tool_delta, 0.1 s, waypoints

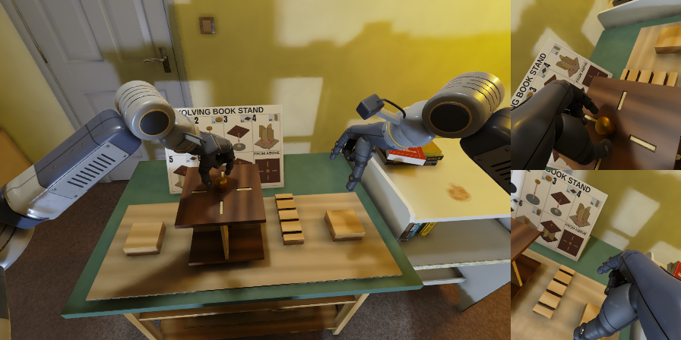R 191 323 389, -26 97 -2, -8 0 100, 61, tips 14 -5 124, 15 98 125, 6 43 74, -10 40 66, -22 39 59. L -85 356 398, 0 100 0, -59 0 -81, 27, tips 15 -18 124, 15 -76 125, 6 -44 73, -10 -41 63, -21 -39 58. Base. Camera 606, 0 64 77, 100 0 0

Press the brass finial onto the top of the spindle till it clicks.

R500500500500500500499t500500500i500500500m500500500r500500500l500500500 L477540460500501500501t499501500i500500500m500500501r500500503l500500501 B500500500
